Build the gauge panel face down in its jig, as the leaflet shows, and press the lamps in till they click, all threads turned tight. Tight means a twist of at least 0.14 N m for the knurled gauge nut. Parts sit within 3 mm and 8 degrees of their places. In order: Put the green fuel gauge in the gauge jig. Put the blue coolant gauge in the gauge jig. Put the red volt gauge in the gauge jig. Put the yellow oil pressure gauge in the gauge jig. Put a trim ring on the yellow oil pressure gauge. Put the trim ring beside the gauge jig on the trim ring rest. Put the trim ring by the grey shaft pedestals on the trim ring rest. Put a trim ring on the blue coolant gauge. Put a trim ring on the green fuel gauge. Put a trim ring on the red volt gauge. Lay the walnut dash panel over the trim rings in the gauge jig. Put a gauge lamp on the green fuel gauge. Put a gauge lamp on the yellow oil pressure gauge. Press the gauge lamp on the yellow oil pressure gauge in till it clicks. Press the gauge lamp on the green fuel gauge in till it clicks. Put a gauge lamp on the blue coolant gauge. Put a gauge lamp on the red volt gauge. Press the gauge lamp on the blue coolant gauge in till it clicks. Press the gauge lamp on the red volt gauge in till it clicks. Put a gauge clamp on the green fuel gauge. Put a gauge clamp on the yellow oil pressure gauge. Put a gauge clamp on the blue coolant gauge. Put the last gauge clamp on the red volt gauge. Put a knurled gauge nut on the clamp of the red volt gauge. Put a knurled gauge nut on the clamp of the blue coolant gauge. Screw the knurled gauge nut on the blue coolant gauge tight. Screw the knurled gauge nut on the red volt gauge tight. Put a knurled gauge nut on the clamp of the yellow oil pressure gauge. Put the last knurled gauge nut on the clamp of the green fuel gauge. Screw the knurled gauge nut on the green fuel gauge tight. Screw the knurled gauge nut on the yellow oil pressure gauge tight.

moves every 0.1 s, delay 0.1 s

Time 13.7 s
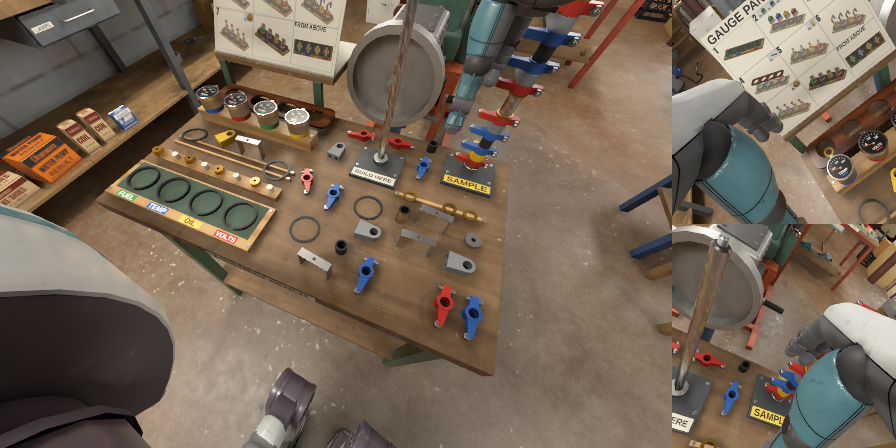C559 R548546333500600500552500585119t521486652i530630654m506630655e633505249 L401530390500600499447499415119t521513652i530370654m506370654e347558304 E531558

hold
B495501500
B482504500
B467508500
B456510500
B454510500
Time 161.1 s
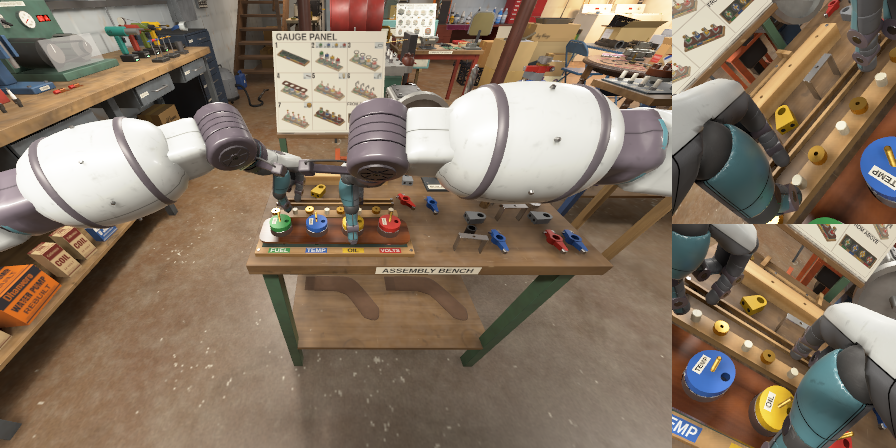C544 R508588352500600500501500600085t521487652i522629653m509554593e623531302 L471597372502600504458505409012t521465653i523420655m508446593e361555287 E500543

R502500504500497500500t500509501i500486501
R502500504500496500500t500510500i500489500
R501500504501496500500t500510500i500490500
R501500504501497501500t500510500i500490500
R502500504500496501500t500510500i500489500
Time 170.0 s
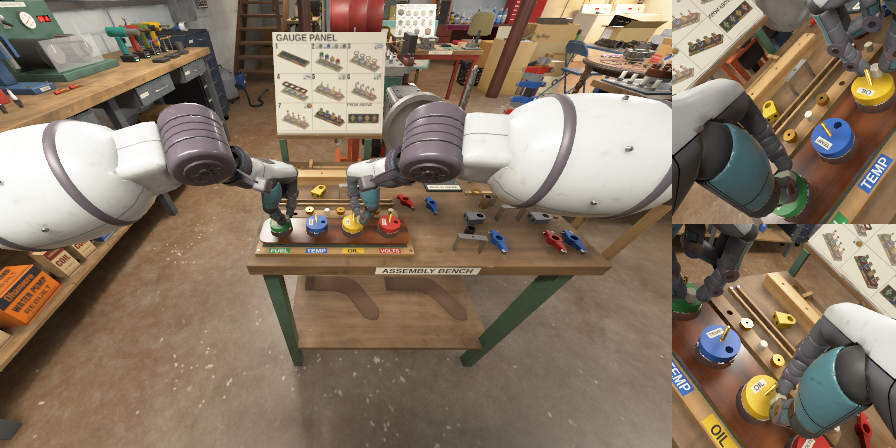C544 R514588352497600505458494591000t521545653i524573655m509556579e638534289 L471591352503600504459505409001t521457653i524428655m509445578e354552279 E500543

Rt501505498i500494498 Lt501496499i500505499
Rt500501500i500499500 Lt500499500i500501500
Rt500499500i500501500 Lt500501500i500499500
hold
Ri500501500 Lt500501500i500499500
Rt500499500i500501500 Lt500501500
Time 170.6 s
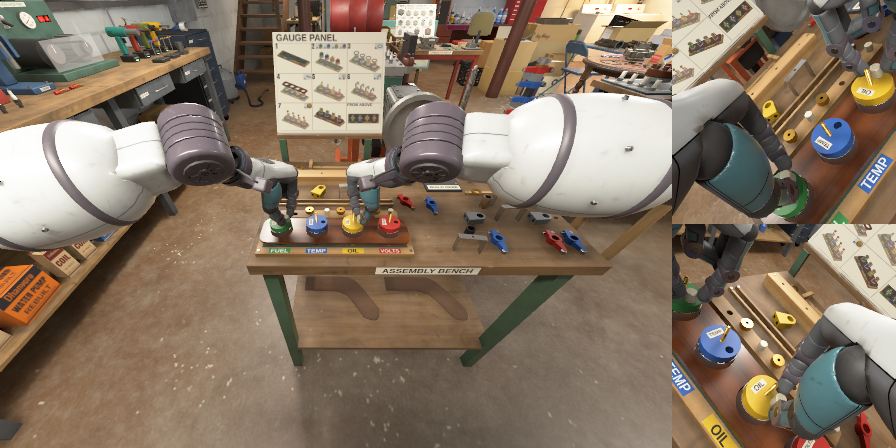C544 R514588352497600505458494591002t521543654i524575655m509556579e638534290 L471591351503600504458505409003t521459653i524426655m509445578e354552279 E500543

Rt500496500i500505500 Lt500503500i499497500
Rt500495500
Ri499502500m500499502 Lt501501500m500500502
Rt500499500m500501505 Lm500501509
R500497500m500499509 L500497500m500501506
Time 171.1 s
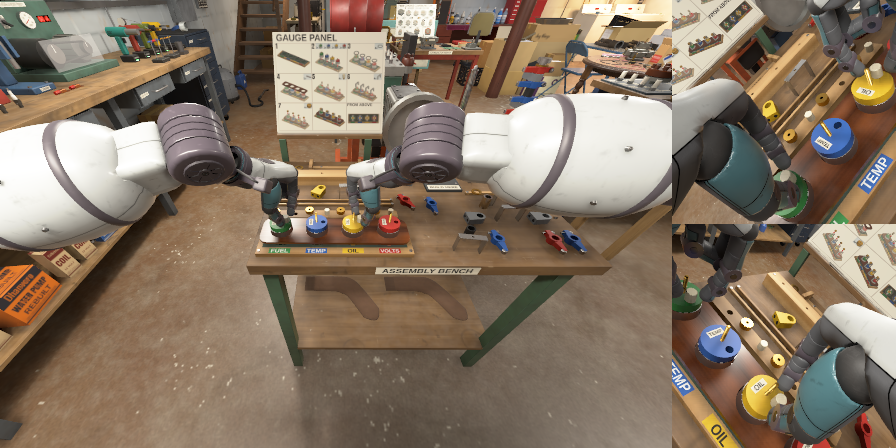C544 R514589352497600505458494591009t521538653i524579655m509555580e638534289 L471591351503600504458505409007t521461653i523423655m509445580e354552279 E500543

R500492499i500499500m500499505 L500491500m500503506
R500490499t501504500i501495500m500499509 L500488500t500497500i501505500m500500508
Rt500506500i501493500 L500492500t500495500i501507500
R500499500t500506500i501493500m500500505 Lt500495500i501507500
Rt500505500i501493500 Lt500495500i501507500
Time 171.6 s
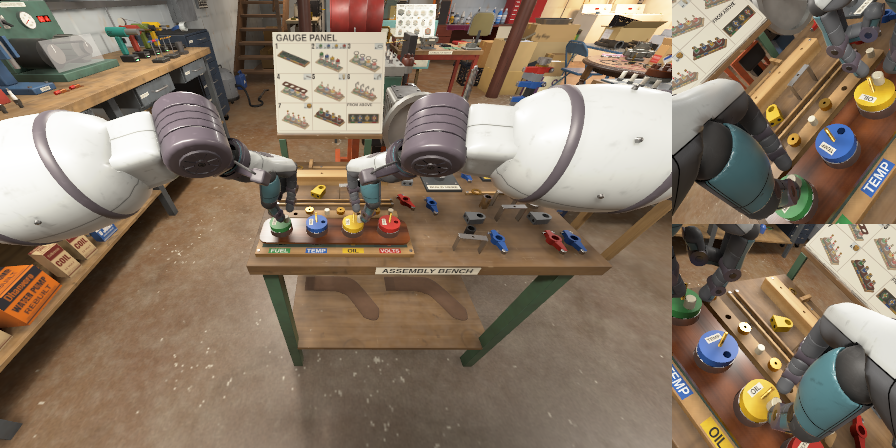C544 R514586352497600505458494591001t521543654i524573656m509555592e638532290 L471587352503600504458505409000t522458653i524428656m509446592e354551279 E500543

R500500500t500505500i501493500 Lt500496500i501506500
Rt500505499i501494499 Lt500496500
Rt500505499i500496499 L500502500t500495500i500503499
Rt500503499i500495499 L500506500t500495500
Rt500503499i500495499m500500496 L500509500t500497499i500504499
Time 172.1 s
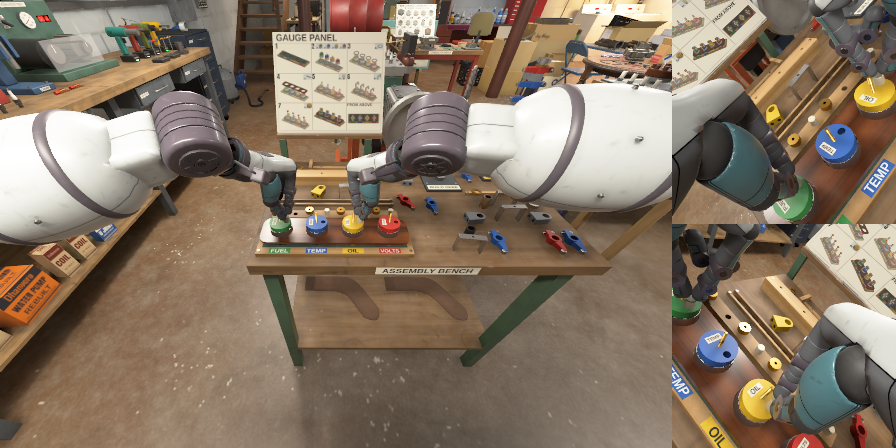C544 R514585352497600505458494591000t521548653i525566655m509554593e638532289 L471588352503600504458505409000t522452654i525434655m509446593e354551279 E500543

L500510500t500497499i501505499m500500497
Rt501504499i501496499m500500496 L500512500t501493497i502509497m500500496
Rm500500496 L499515500t501487496i502514495m500500496
L499516500t501486495i502515494m500500496
Rt500504499 Lm500500496
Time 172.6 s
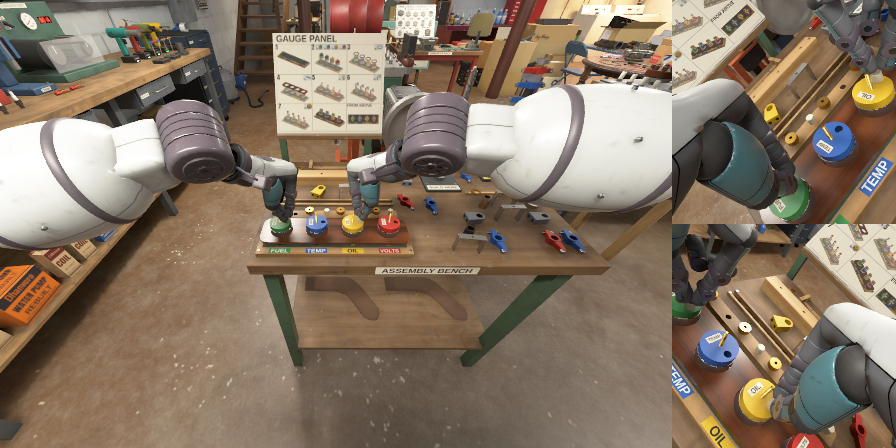C544 R514585352497600505458494591000t521548653i525565655m509555588e638532290 L471590352503600505458506409000t521451653i525435655m509446589e354553279 E500543

Lm500500496
Ri500497499 L499515501m500500496
Rt500503499
Lm500500496
Rt500503499i500499500m500500502
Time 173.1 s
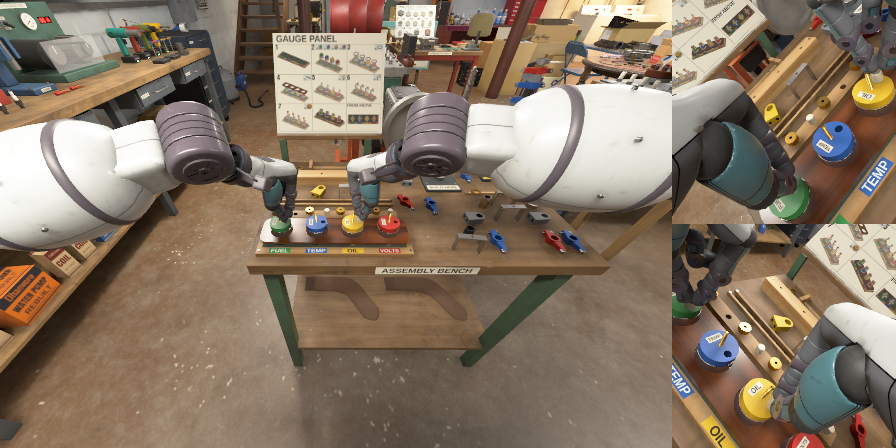C543 R514585352497600505458494591000t521548653i525564655m509555586e638533290 L471590352504600505459506409000t521450653i525435655m509446582e354553279 E500543

R500502504t500503499m500500503
Rt500504499 Lm500499498
R499502504t500504499i501497499m500499500
Rm500500498
hold
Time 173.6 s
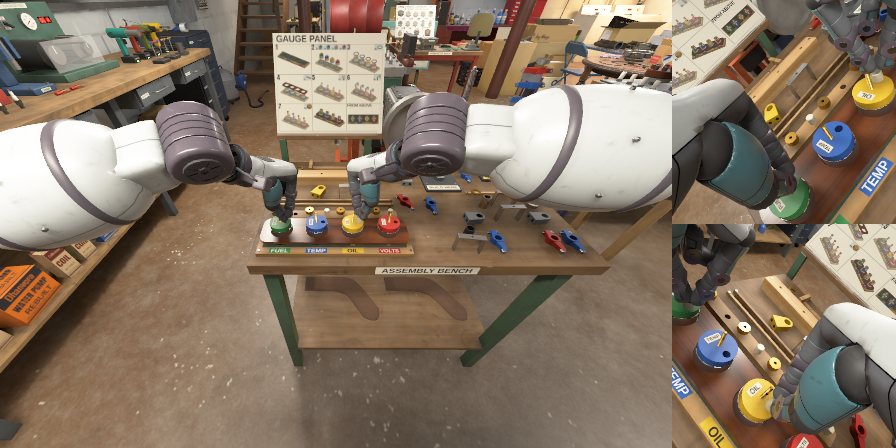C543 R514586353497600505458494591000t521549653i525565655m509554588e638533290 L471590352504600505459506409000t521450653i525435655m509445579e354553279 E500543

Rm500500498
R500504501m500500499
R500508501
R500511502
R500512502t500504499
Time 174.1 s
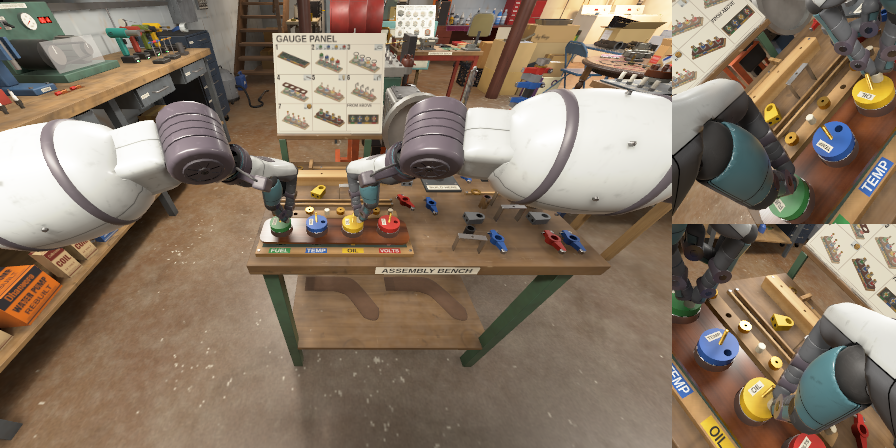C543 R514587353497600506458494591000t521549653i525565655m509554586e638534290 L471590352504600505459506409000t521450653i525435655m509445579e354553279 E500543

R500515502500500499500t501510497i501491497m500500499
R500518502t502515495i502486495m500501497
R500518502m500500496
Rm500500496
Rt502515495i502486495m500500497
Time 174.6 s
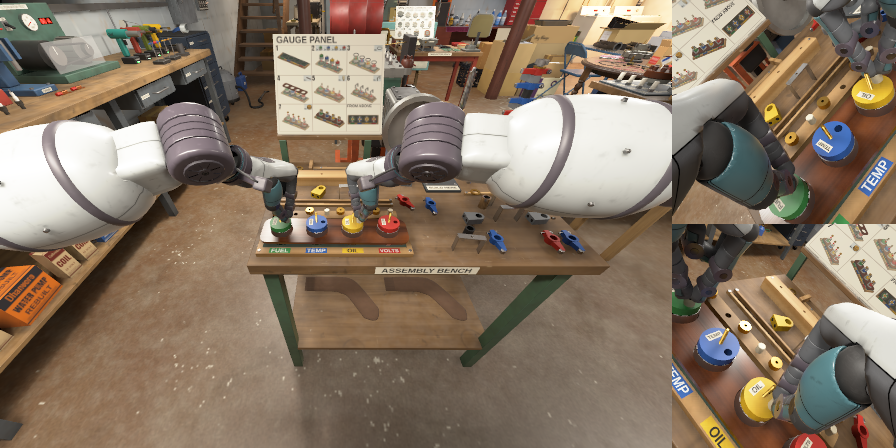C543 R514588354497600507458492591000t521549653i525564655m509555582e638535291 L471590353504600505459506409000t521450653i525435655m509445579e354553280 E500543

hold
Rm500501498
R500513502t502513496i502489496 L499511501
R500507502t502512497i502490497m500501500 L499504501
R500502502t502513496i502489496m500500501e501495500 L499500502
R501498502t502512496i502490496 L499496501i503515495
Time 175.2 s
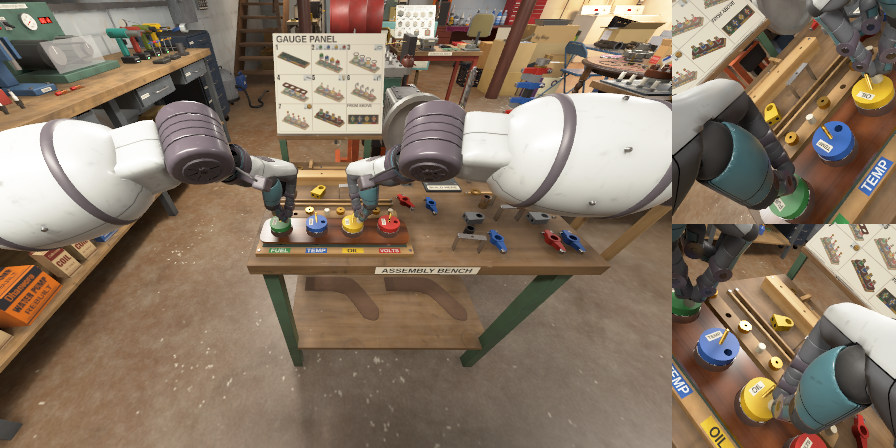C544 R514587353497600506458493591000t520549653i526563655m509556579e638533290 L471589352503600505459506409000t521450653i525435655m509445579e354552279 E500543

R506497506500499500500t502509497i501494498m500499502 L501487502t502491497i502510497m500500502
R514498513500497500500t501499499i498509502m500499506 L504477503t501502499i500498499m500501507e503487507
R525499522500495500500t501490500i497516501m500499511 L515478513t501512501i498487500m500502510
R534500529500493500500t501488500i497519501m500499510 L529486526t500513501i497481501m500500507
R538501533500492500500i498515500m500500507 L539496535499500500500i498487501m500500508
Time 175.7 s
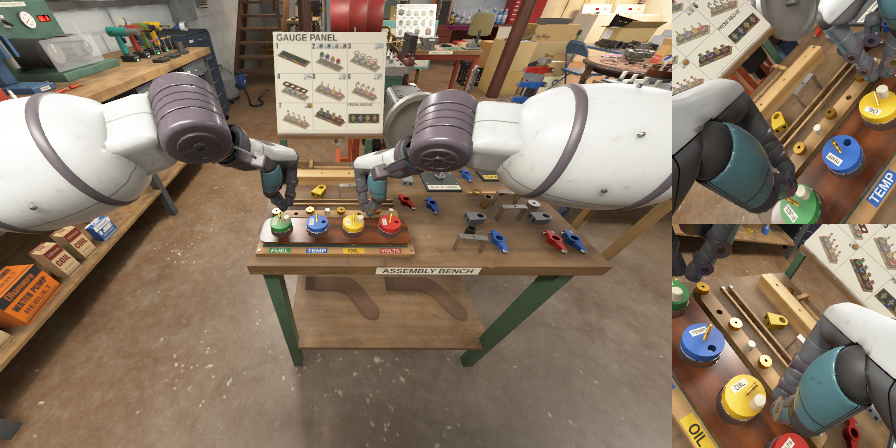C544 R521586359498600506453494588000t521543653i524571656m509554589e642533285 L475581356503600504458505409000t522457653i525429655m509446587e360549287 E500543

R538503535500492500500i500506499e512499486 L542502538499500500500i499495500m500501504e541502539
R531508528500493500500 L536510531m500500503e535504530
R521516518501495500500i500499499 L526517523e526508520
R510521509 L516526514e514512509
R504521504 L508531508e507516502
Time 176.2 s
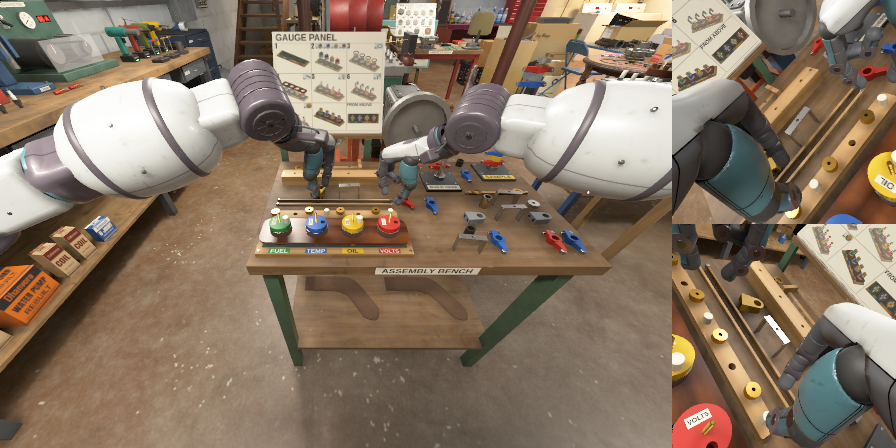C544 R536589372497600505443494582011t522536653i524580655m509554593e646534280 L491584370503600502458503409011t521464654i523420655m509446592e374551300 E500543

R500514501 L503529504
L501526500
L500515499
L500507499
hold
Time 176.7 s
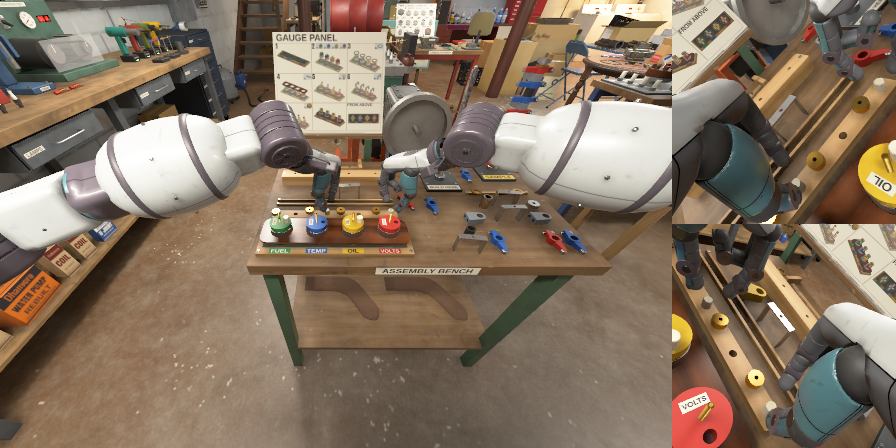C544 R537595373497600505443494582012t522535653i523580655m509554593e646536280 L494597372503600503458504409011t521464654i523420655m509446592e377558300 E500543

L500500500
hold
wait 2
R500500498
hold
hold
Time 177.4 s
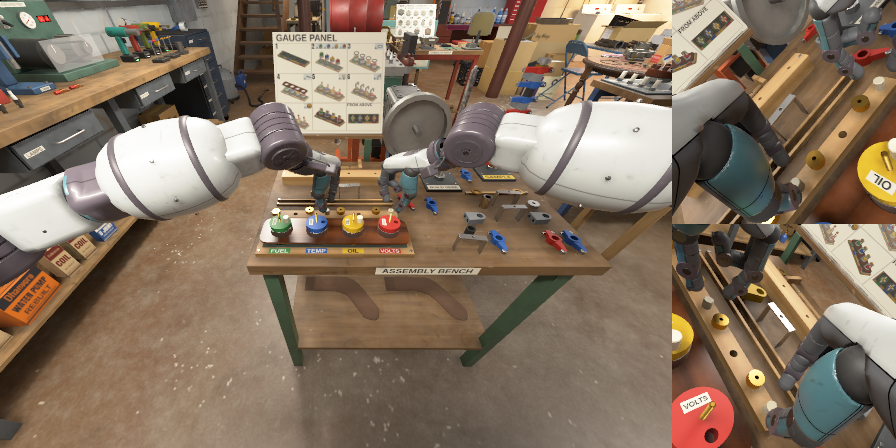C544 R537595373497600506443494582012t522535653i523580655m509554593e646536280 L494597372503600503458504409011t521464654i523420655m509446592e377558300 E500543

R500500500
hold
L500502500
R500506500499499500500 L500507500500501500500
R500511500 L499512500
R500514500 L499514501
R500512500 L500513501
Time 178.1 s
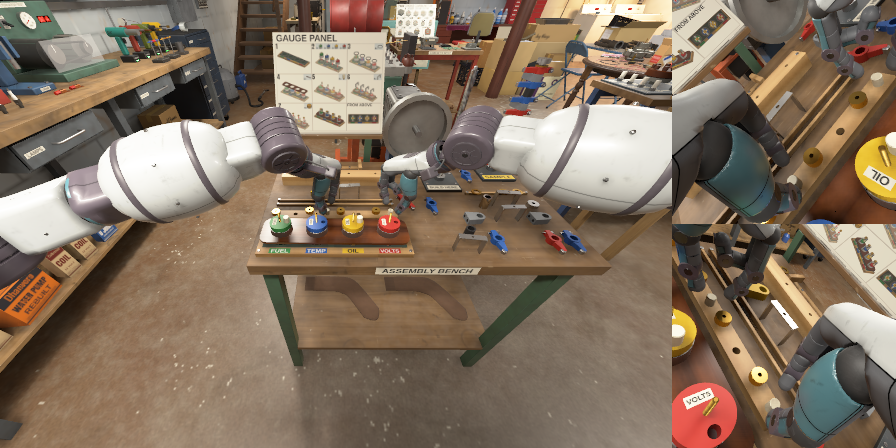C544 R537597373497600505443494582012t522535653i523580655m509554593e646537280 L493600372503600503458504410011t521464654i523420655m509446592e376559299 E500543

R500508500 L500508500
hold
hold
Rt500502500 Lt500497500i500503500
Rt500505500i501496500 Lt500493500i501506500
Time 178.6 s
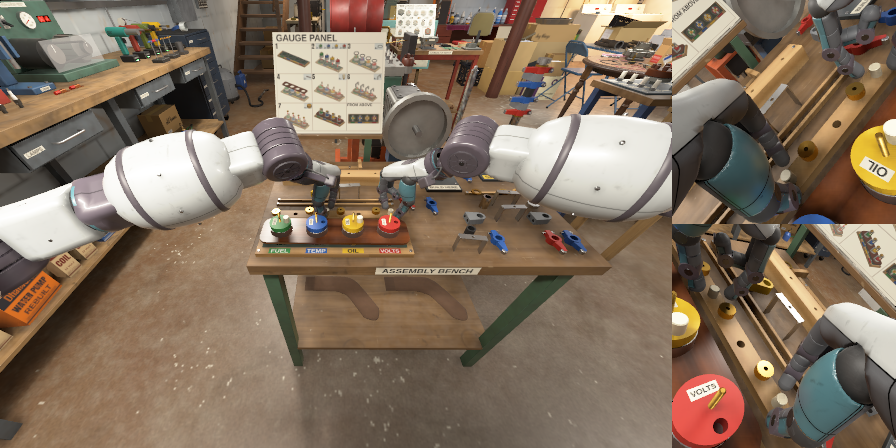C544 R537601373497600505443494582011t522535653i523580655m509554593e646539280 L493603372503600503458504410011t521464654i523420655m509446592e376561299 E500543

Ri500496500 Li501506500
Rt499505500 Lt500494500i501507500
Rt499504500i500496500 Lt500494500i501506500
Rt500504500 Lt500498499i500503499
Rt500505500i500496500 Lt501494498i501505498m500500499
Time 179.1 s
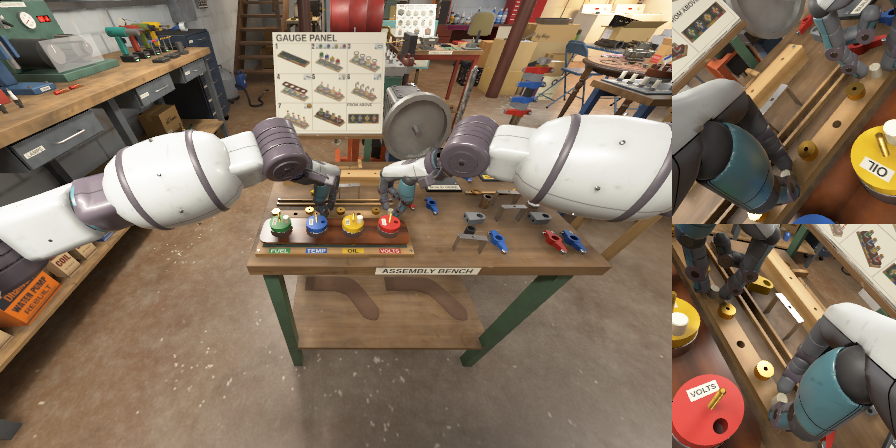C544 R537601373497600505443494582002t521542653i524575655m509554593e646539280 L493603372503600503458504410001t521457654i524427656m509446592e376561299 E500543

Rt500501500i500499500 Lt501491496i501509496m500501496
Rt501504499i501496499m500500498 Lt501490497
Rt501508497i501493497m500499496 Lt501490497i501510497m500500496
R500499500t501509497i501492497 L500499500m500500496
R500493500t500509497i501491497m500500496 L500493500m500500496
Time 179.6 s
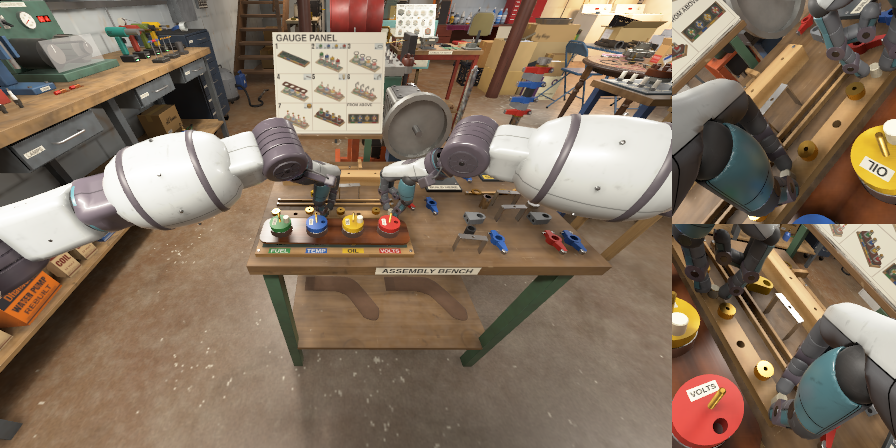C544 R537601373497600505443495582000t522544653i524574654m509554590e646539280 L493603372503600503458504410000t521457653i524427655m509446587e376561299 E500543

R500484500m500500496 L500484500m500500496e500489503
R500474499m500500496 L500473500e501483505
R500467497500501500500t501509498m500500496 L500466498m500500496e500482504
R499465485500504500500 L499465485e495483500
R497468470500507500500m500500496 L497469470
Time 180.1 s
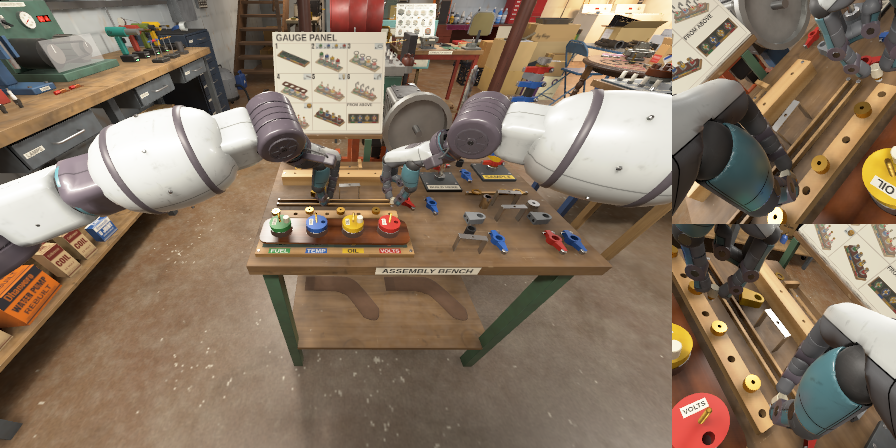C544 R537587370497600505445494583000t521545653i524574654m509554584e647534278 L493590370503600503458504410000t521457653i524428655m509446581e375554299 E500543

R496481458500509500500e511489485 L496481459m500499498
R496493456500510500500m500500497 L497493456
R497504466499508500500m500501497 L497504466
R499509481499505500500 L499508481
R500507493 L500508493
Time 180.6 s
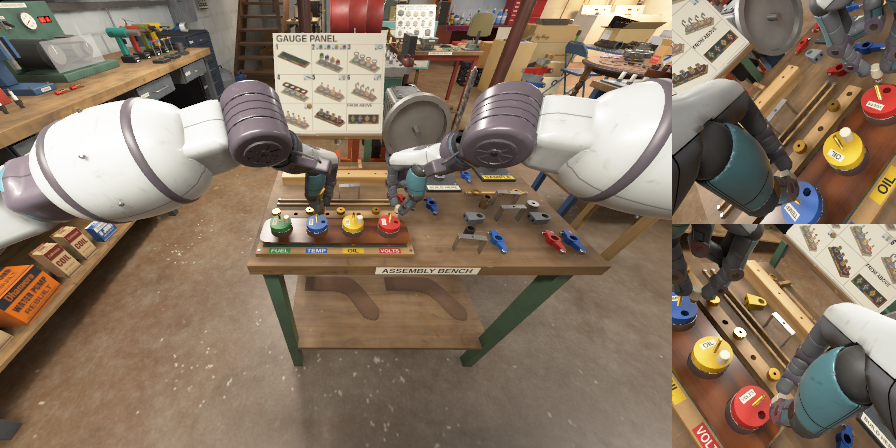C544 R535584353497600506457493590000t521545653i524574654m509555579e652532273 L492586353503600504458505410000t521457653i524428655m509445579e370553296 E500543

R500503498
R500500500499500499500
hold
hold
R499501500
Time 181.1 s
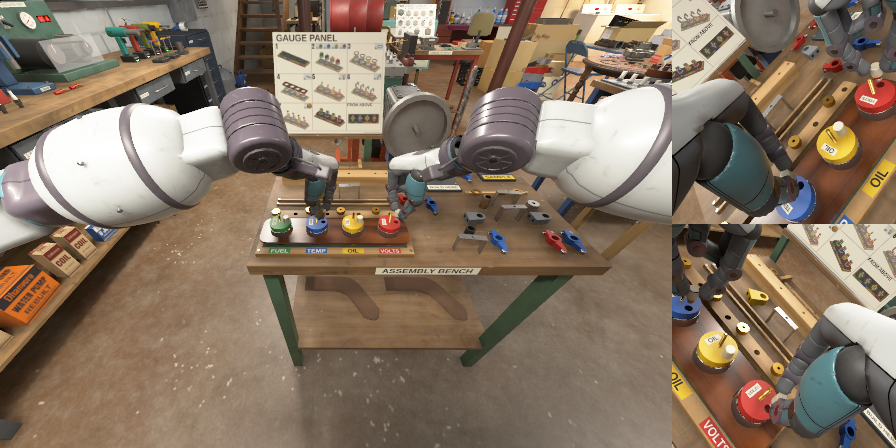C544 R535584352498600505458495590000t521545653i524574654m509555579e652532273 L492587352503600503458504410000t521457653i524428655m509445579e370553295 E500543

R499503500 L500502500
R499505500 L500504499
R500505500 L500506499
R500505500 L500506499
R500505500 L500505500
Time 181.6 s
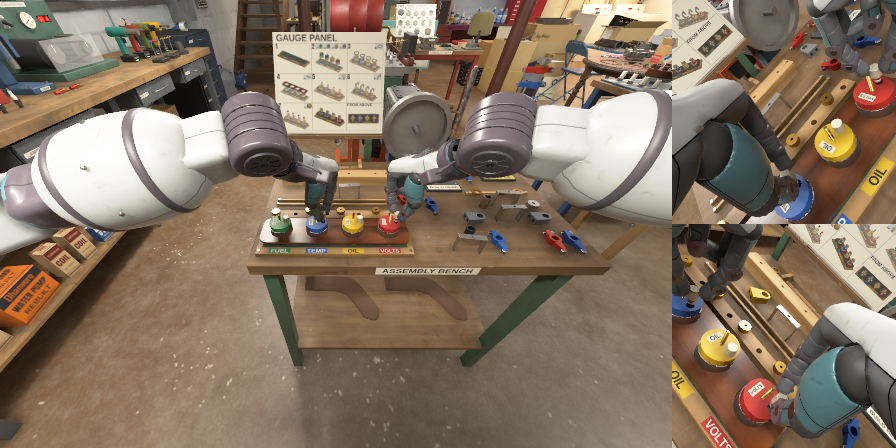C544 R535586352498600505458495590000t521545653i524574654m509555579e651533273 L492588352503600503458504410000t521457653i524428655m509445579e370554295 E500543

R500506500 L500505500
R500505500 L500505500
R500505500 L500505500
R500503500 L500503500
R500500500 L500500500
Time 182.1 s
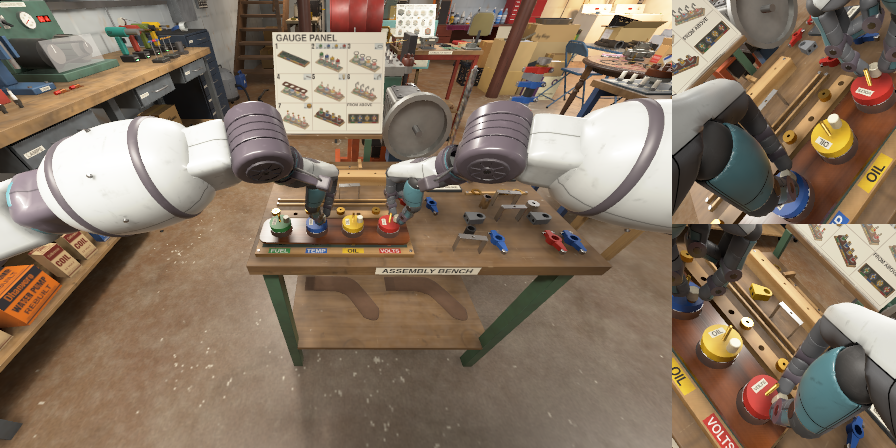C544 R535588352498600505458495590000t521545653i524574654m509555579e651534273 L492591352503600503458504410000t521457653i524427655m509445579e369556295 E500543

hold
hold
hold
hold
hold
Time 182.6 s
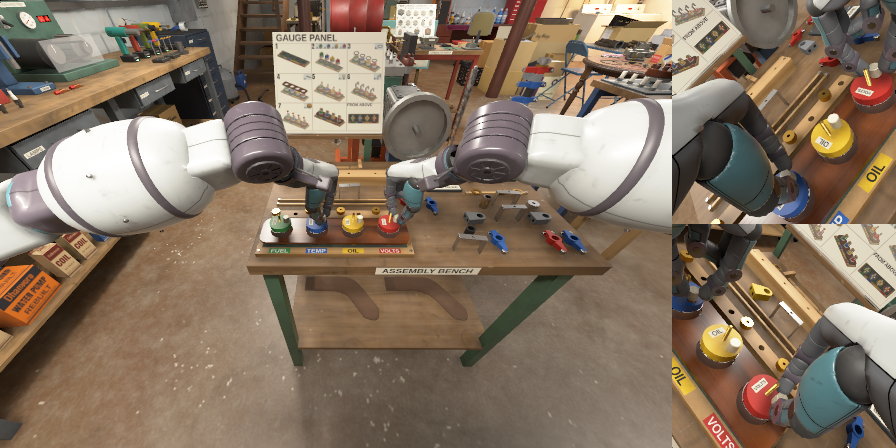C544 R535588352498600505458495590000t521545653i524574654m509555579e651534273 L492591352503600503458504410000t521457653i524428655m509445579e369556294 E500543

Rt501508497i501493498m500501500 Lt502491498i501508498m500499499
Rt501503499i501497499 Lt501496499i501503499
Rt500499500i500501500m500499500 Lt500501500i500500499m500501500
Rm500499500 Li500499500m500501501
Rt500499500 Lt500501500
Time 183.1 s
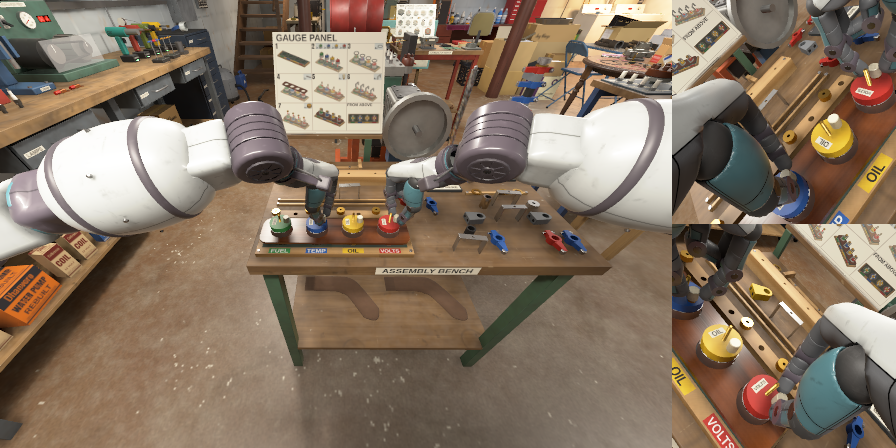C544 R535588352498600505458495590001t521543653i524575655m509555579e651534273 L492591352503600503458504410003t521458653i524426655m509445579e369556294 E500543

Rt500499500i500501500 Lt500501500i500499500
Rt500498500i500502500 Lt500502500i500498500
Rt500498500 Lt500503500i499497500
Rt500497500m500500502 Lm500500502
Rm500500507 Lm500499505
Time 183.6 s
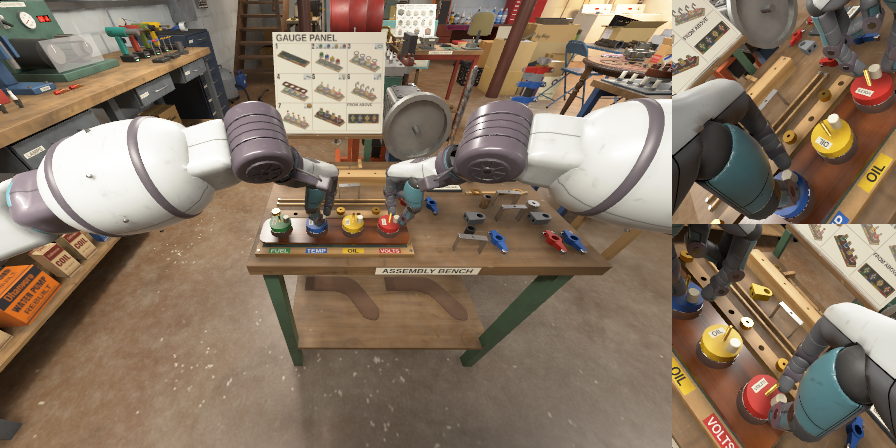C544 R535588352498600505458495590005t521541653i524577655m509555579e651534273 L492591352503600503458504410006t521461653i523423655m509445580e369556294 E500543

Rm500500507 L500499500m500500505
R500495500m500500505 L500495500m500501509
R500490500m500500503 L500490500
R500491500m500500503 L500491500m499500506
L500496500
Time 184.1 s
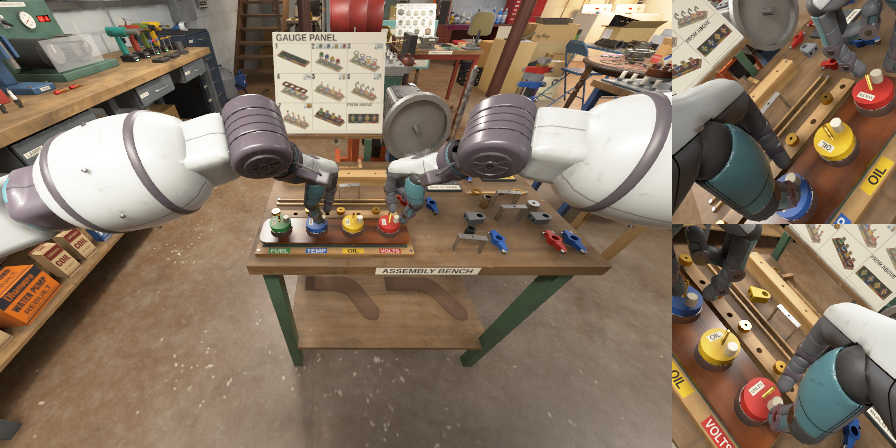C544 R535586352498600505458495590006t521539653i524577655m509554588e651533273 L492588352503600503458504410007t521461653i523422655m509446591e370554295 E500543

R500500500m500500503 Lm500499502
Rt501501500m500500505 Lt500498500i500502500
Rt501505500i500497500 Lt501495500i501506500m500500501
Ri500496500 Lt501494500i501506500
Rt500505500 Lt500495500i501507500
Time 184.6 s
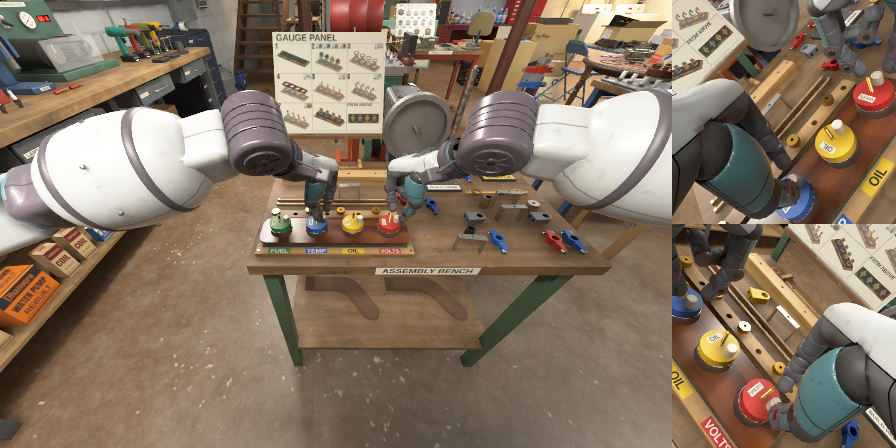C544 R535585352498600505458495590001t522543653i524575655m509554593e651533273 L492588352503600503458504410001t522457653i524427655m508446593e370554295 E500543

Rt499505500i500496500 Lt500495500i501506500
Ri500496500 Lt500495500i501506500
Rt500505500i500496500 Lt500495500i501505500
Rt500505500i500496500 Lt500499499i500503499
Ri500496500 Lt500495498i501507498m500500499
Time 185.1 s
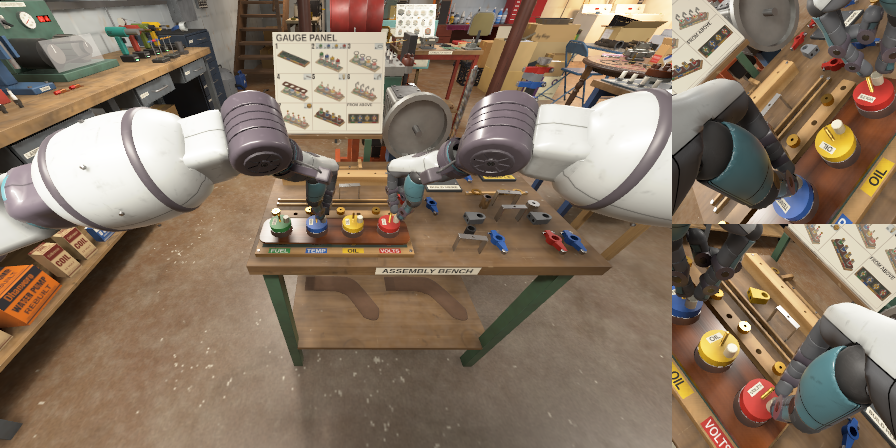C544 R535585352498600505458495590000t521549653i524570655m509554593e651533273 L492588352503600503458504410000t522452654i525434656m508446593e370554295 E500543

Ri500495500 Lt500496499i500505499m500500496
Rt501504499i501497499m500500499
Rt501506498i501494498m500500496 L500503500m500500496
Rt501505499i501497499m500499496 L500507500t500496499i500502499
Rt500504499i500496499m500500496 L500510500i500501500m501500500
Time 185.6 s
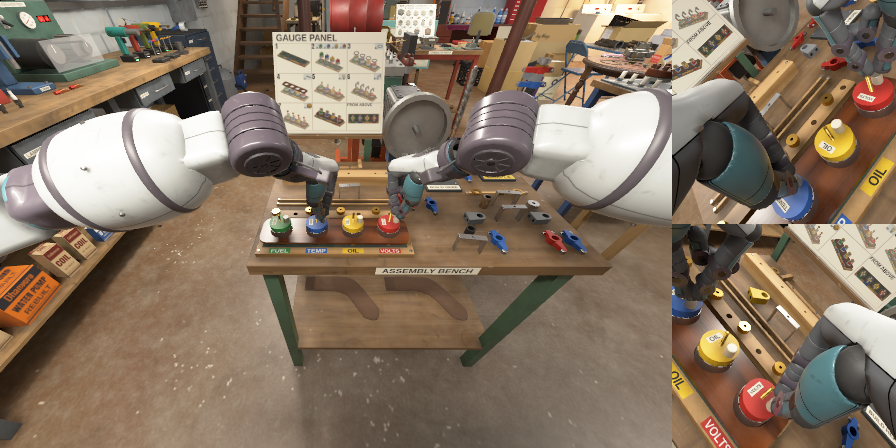C544 R535585352498600505458495590000t521551653i525568655m509554590e651533273 L492589352503600503458504410000t521452654i525436655m508446588e370555295 E500543

Rm500500497 L500510500m500500502
Rm500500497 L500513500t500495499m500500503
Rm500500498 L500515501t501486496i502512496m500500501
L500516501t501491498i501508498m500500497
Lt501496499i500501500
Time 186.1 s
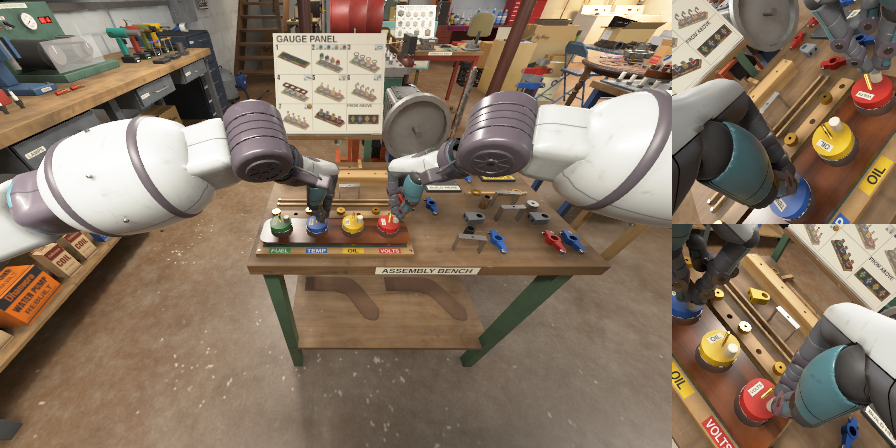C543 R535585352498600505458495590000t521551654i525568655m509554586e651533274 L492590352504600504458505410000t521452654i525437655m509446589e370556295 E500543

Ri501496499 Lt501491497i501508497m500500499
Ri501497499
Rt501503499
Lt501491498i501506498m500500499
Rt500503498
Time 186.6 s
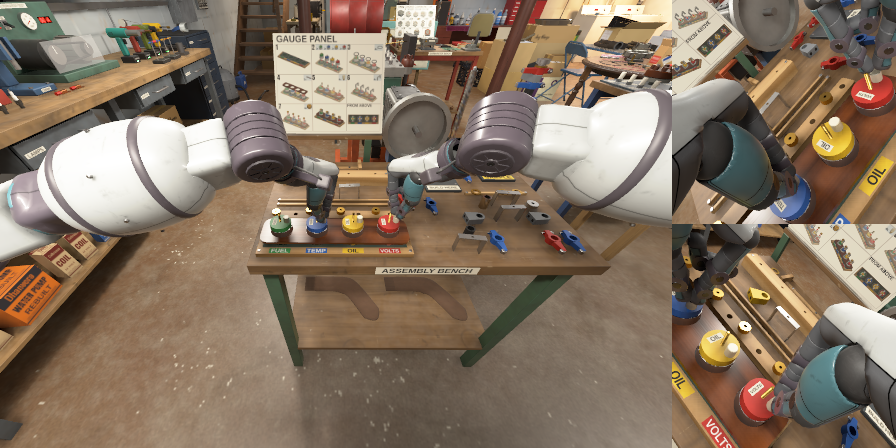C543 R535585352498600505458495590000t521551654i525568655m509554586e651533274 L492590352504600504458505410000t521453653i525438654m509446588e370556295 E500543

R500502504
hold
hold
hold
R500505502m500500499
R500510502
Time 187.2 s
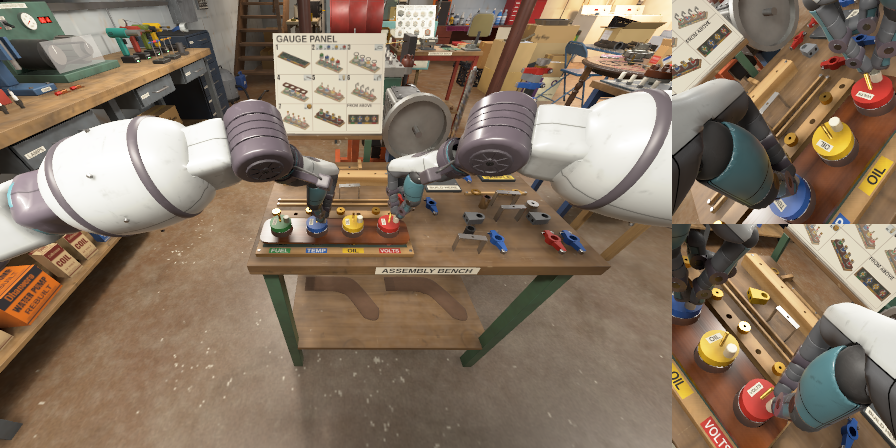C543 R535585353498600505458495590000t521551653i525568655m509554586e651533274 L492590352504600504458505410000t520452654i525438654m509446587e370556295 E500543

R500512502
R500512502t501505499i501495499
R501515502t501510497i501490497
R501517502t502515495i502486494m500501497
R501517502499500500500m500500496
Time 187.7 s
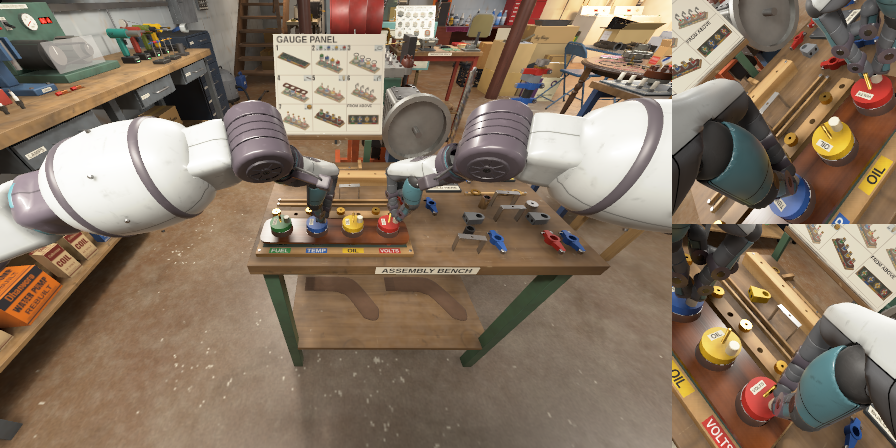C543 R535588353498600506458494590000t521551653i525566655m509554585e652535274 L492590353504600504458505410000t520452654i525437654m509446587e370557296 E500543

hold
Rm500501497
hold
R501516503 L500514502
R501510503 L500509502
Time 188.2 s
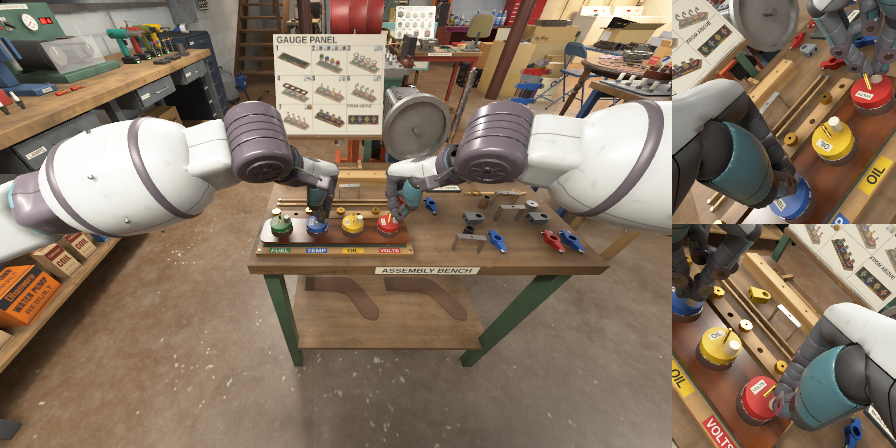C543 R535588353497600506458493590000t520552652i525567655m509556580e652535274 L492590353504600504458506410000t520452654i525437654m509446587e370557296 E500543

R501504503 L500503502
R500500502 L500499501
R502496501t502513496i502487496m500500499e501494499 L500494501i501506498m500500499e499492501
R508496499499495501500t501501499i500498499m500499502 L500485501t501501499i499496501m500500501
R516497498498490501500t501479502i498518501m500500507 L501478504500503500500t501519500i497475503m500500504
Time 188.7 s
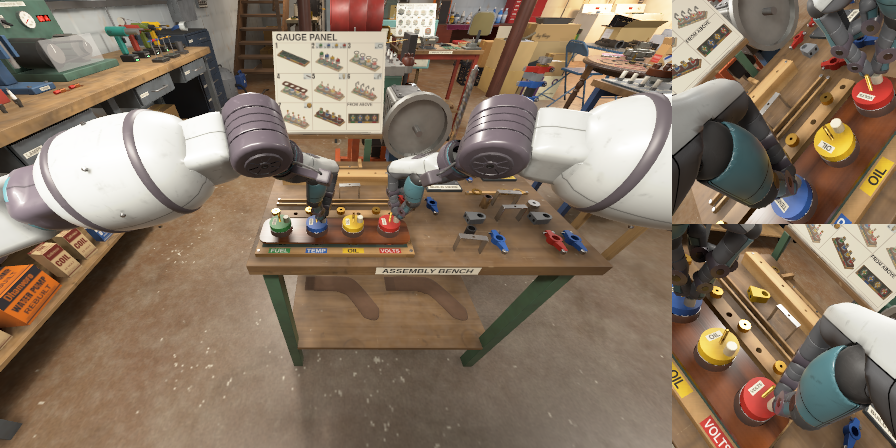C544 R536586352498600505457495590000t521553653i525567655m509556579e652534273 L492588352503600503458504410000t521453654i525438654m509446586e370555295 E500543

R528501495496483502500t502470501i497528500m500497510 L507481515498510499500t501528500i496465501m500500506
R535501495496479502500t500467500i497531500m500499507 L512487527496518499500t500528499i497468500
R540502495495476503500 L514495535495523498500t500517499i498477497
R540501495494475503500m499501504 L515499537495525497500i500491498
R541500494494474503500t500496500e509503482 L515501538495525497500
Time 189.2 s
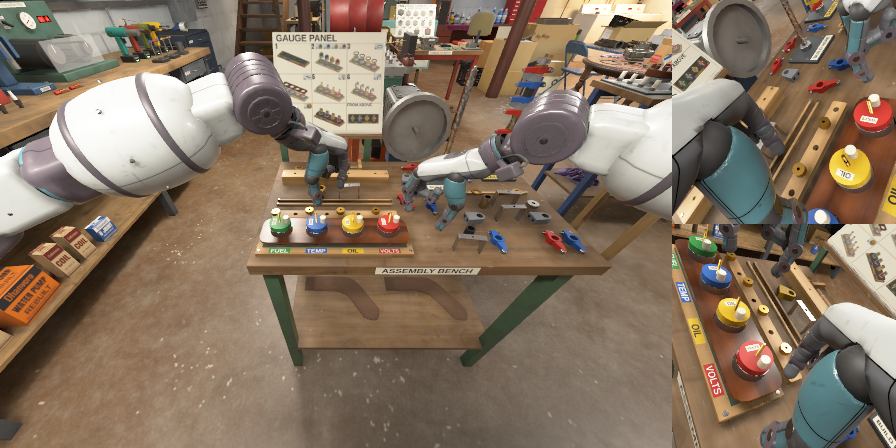C544 R553586349494600496426499567041t521516653i521601655m509554590e660535258 L497581365506600495432501427042t521484653i521398655m509446592e376552301 E500543

R541500493494474503500e505502489 L515501538496525497500i500501499
R541500494494474504500m500500501e502503495 L516501538496525497500
R540501494494474503500 L516502538495525498500
R535505495495477503500 L516502538495526498500
R527509496495482502500 L516503536496525498500
